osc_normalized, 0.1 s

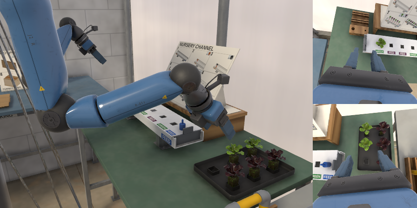R 523 -349 1011, 62 10 -78, 15 -99 -1, 74. L 414 395 1124, 64 -6 -77, -9 -100 1, 38. Base. Camera 45 -847 1321, 45 83 -33, 87 -48 -2

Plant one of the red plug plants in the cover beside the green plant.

[-0.001, -0.126, -0.047, -0.004, -0.002, -0.072, -0.58, 0.000, 0.000, 0.000, 0.000, 0.000, 0.000, 0.19, 0.000, 0.000, 0.000]
